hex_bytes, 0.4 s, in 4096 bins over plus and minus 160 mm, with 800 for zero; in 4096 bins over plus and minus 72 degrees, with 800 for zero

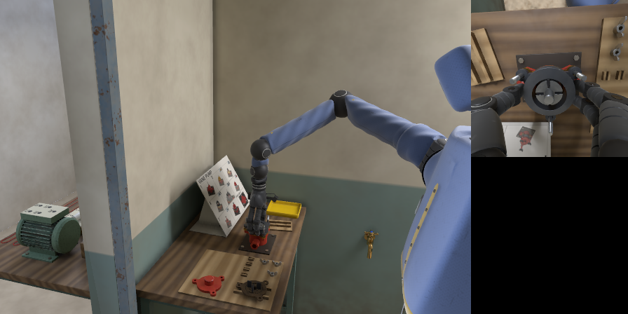R 113 793 1494, 2 100 0, -38 1 -92, 83, tips 0 -55 176, 15 51 178, -15 51 178. Base. Camera 882, 0 30 95, 100 -1 0

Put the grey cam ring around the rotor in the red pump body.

8017FE81D80080080087D8006B483D800918831800923830800800800
